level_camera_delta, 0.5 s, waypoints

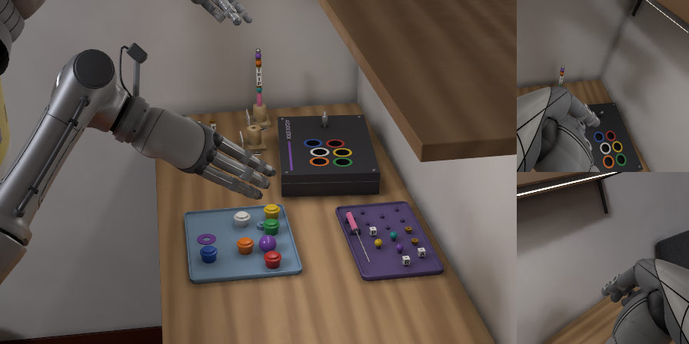R -47 557 1083, 56 66 50, 68 -2 -74, 104, tips 9 -10 133, 25 112 135, 7 113 135, -11 113 131. L -44 518 1622, 71 63 -30, -11 -32 -94, 74, tips 9 10 133, 17 -112 134, 6 -48 85, -11 -43 76. Base. Camera 1680, -1 47 88, 100 2 0

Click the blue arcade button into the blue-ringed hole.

R500500500500500500500 L496515487503511499485t502489500i500511501m501501495r500500496 B500500500
